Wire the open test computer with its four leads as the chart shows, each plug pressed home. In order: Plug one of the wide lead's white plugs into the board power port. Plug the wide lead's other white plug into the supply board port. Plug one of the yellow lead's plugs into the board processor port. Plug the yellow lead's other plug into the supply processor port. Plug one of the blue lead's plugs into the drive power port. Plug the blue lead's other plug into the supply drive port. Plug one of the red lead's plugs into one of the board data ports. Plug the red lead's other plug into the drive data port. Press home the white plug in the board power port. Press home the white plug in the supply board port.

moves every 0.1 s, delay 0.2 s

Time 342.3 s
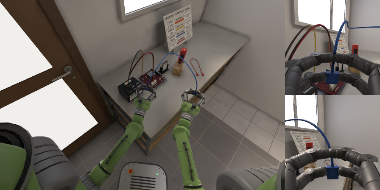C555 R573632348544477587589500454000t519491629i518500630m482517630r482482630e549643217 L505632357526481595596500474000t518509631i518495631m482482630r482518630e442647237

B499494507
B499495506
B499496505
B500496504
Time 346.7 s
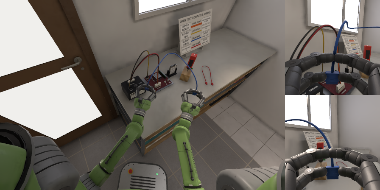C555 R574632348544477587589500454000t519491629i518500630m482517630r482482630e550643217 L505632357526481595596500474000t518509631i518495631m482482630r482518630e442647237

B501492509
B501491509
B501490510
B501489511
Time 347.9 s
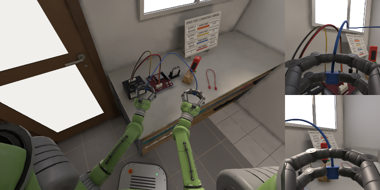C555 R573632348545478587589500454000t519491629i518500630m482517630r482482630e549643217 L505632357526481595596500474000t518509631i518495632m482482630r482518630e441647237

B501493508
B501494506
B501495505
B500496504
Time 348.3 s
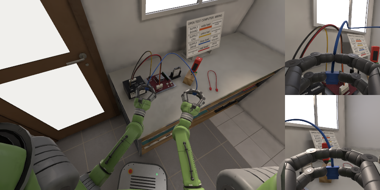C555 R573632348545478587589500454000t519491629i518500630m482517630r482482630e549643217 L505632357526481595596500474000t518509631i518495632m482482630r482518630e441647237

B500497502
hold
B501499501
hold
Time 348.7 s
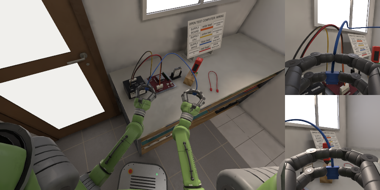C555 R573632348544477587589500454000t519491629i518500630m482517630r482482630e549643217 L505632357526481595596500474000t518509631i518495632m482482630r482518630e441647237

B500498503
B500496504
B501494505
B501494506
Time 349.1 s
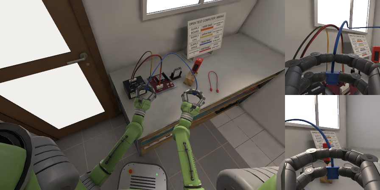C555 R574632348544477587589500454000t519491629i518500630m482517630r482482630e549643217 L505632357526481595596500474000t518509631i518495632m482482630r482518630e442647237

B501493507
B501492508
B501491508
B501491509
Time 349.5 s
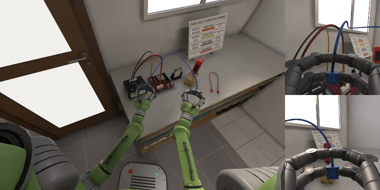C555 R573632348545477587589500454000t519491629i518500630m482517630r482482630e549643217 L505632357526481595596500474000t518509631i518495632m482482630r482518630e441647237

B501490510
B502490511
B502489511
B502489511
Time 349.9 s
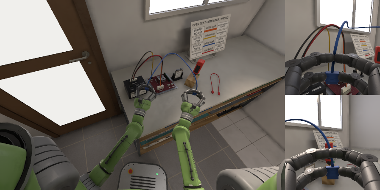C555 R574632348544477587589500454000t519491629i518500630m482517630r482482630e549643217 L505632357526481595596500474000t518509631i518495632m482482630r482518630e442647237

B501489511
B501489511
B502489511
B502489510
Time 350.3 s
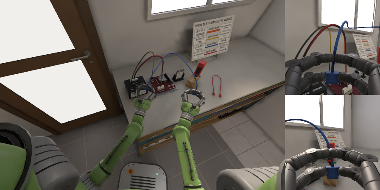C555 R573632348545478587589500454000t519491629i518500630m482517630r482482630e549643217 L505632357526481595596500474000t518509631i518495632m482482630r482518630e441647237

B502490510
B501490510
B501491509
B501491508
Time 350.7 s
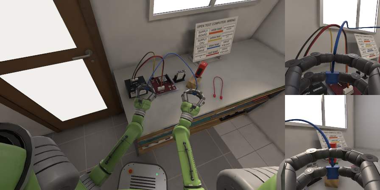C555 R573632348545477587589500454000t519491629i518500630m482517630r482482630e549643217 L505632357526481595596500474000t518509631i518495632m482482630r482518630e442647237

B501492507
B501493507
B501495506
B501496505
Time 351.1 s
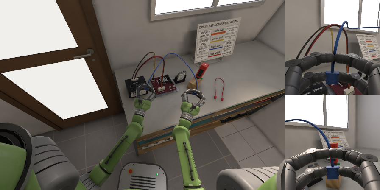C555 R573632348544477587589500454000t519491629i518500630m482517630r482482630e549643217 L505632357526481595596500474000t518509631i518495632m482482630r482518630e442647237

B500497503
B500497502
hold
hold
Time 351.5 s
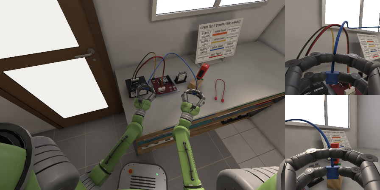C555 R573632348544477587589500454000t519491629i518500630m482517630r482482630e549643217 L505632357526481595596500474000t518509631i518495632m482482630r482518630e441647237

B500499502
B501497503
B501495505
B501494506
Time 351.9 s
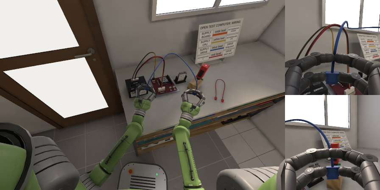C555 R573632348544477587589500454000t519491629i518500630m482517630r482482630e549643217 L505632357526481595596500474000t518509631i518495632m482482630r482518630e441647237

B501493507
B501492508
B501491509
B501490510
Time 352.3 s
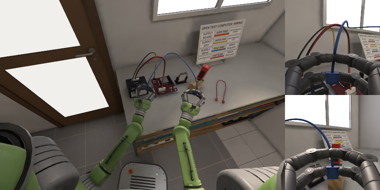C555 R574632348544477587589500454000t519491629i518500630m482517630r482482630e549643217 L505632357526481595596500474000t518509631i518495632m482482630r482518630e442647237

B502489510
B502489511
B502489511
B501489511
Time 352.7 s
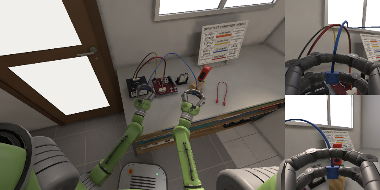C555 R574632348544477587589500454000t519491629i518500630m482517630r482482630e549643217 L505632357526481595596500474000t518509631i518495632m482482630r482518630e442647237

B501489510
B501490510
B502491509
B501492509
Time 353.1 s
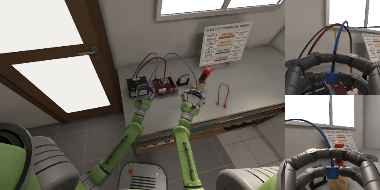C555 R573632348544477587589500454000t519491629i518500630m482517630r482482630e549643217 L505632357526481595596500474000t518509631i518495632m482482630r482518630e442647237

B501493508
B501494507
B501495505
B500496503
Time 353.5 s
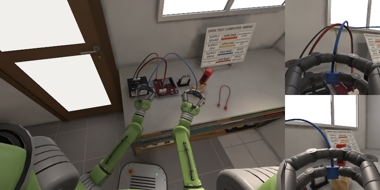C555 R573632348544478587589500454000t519491629i518500630m482517630r482482630e549643217 L505632357526481595596500474000t518509631i518495632m482482630r482518630e441647237

B500497502
hold
hold
B500498502
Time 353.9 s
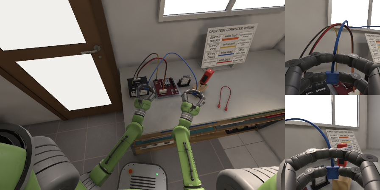C555 R573632348545477587589500454000t519491629i518500630m482517630r482482630e549643217 L505632357526481595596500474000t518509631i518495632m482482630r482518630e442647237

B501497504
B501495505
B501494506
B501492507
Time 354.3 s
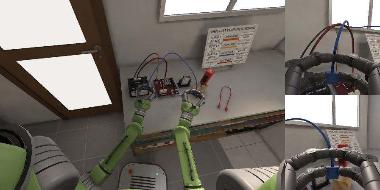C555 R574632348544477587589500454000t519491629i518500630m482517630r482482630e550643217 L505632357526481595596500474000t518509631i518495632m482482630r482518630e442647237

B501492508
B501491509
B501490510
B502489510
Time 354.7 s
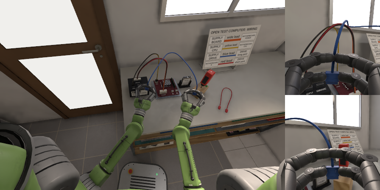C555 R573632348545477587589500454000t519491629i518500630m482517630r482482630e549643217 L505632357526481595596500474000t518509631i518495632m482482630r482518630e442647237

B502489511
B502489511
B501489511
B501489510
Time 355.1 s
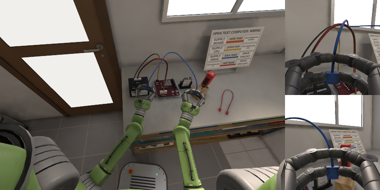C555 R574632348544477587589500454000t519491629i518500630m482517630r482482630e549643217 L505632357526481595596500474000t518509631i518495632m482482630r482518630e442647237

B501490510
B502490510
B502491510
B501492509
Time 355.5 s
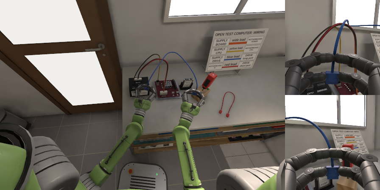C555 R573632348545477587589500454000t519491629i518500630m482517630r482482630e549643217 L505632357526481595596500474000t518509631i518495632m482482630r482518630e441647237

B501493507
B501494506
B501495505
B500496504
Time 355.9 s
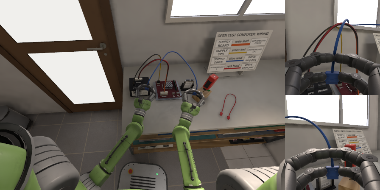C555 R573632348545478587589500454000t519491629i518500630m482517630r482482630e549643217 L505632357526481595596500474000t518509631i518495632m482482630r482518630e441647237

hold
hold
B500499501
B501498502
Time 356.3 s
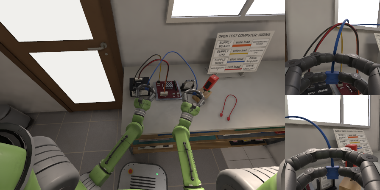C555 R573632348545477587589500454000t519491629i518500630m482517630r482482630e549643217 L505632357526481595596500474000t518509631i518495632m482482630r482518630e441647237

B501496503
B501495504
B500494506
B501493507
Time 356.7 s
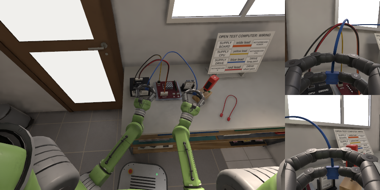C555 R574632348544477587589500454000t519491629i518500630m482517630r482482630e550643217 L505632357526481595596500474000t518509631i518495632m482482630r482518630e442647237

B501492508
B501491509
B501490510
B502489511
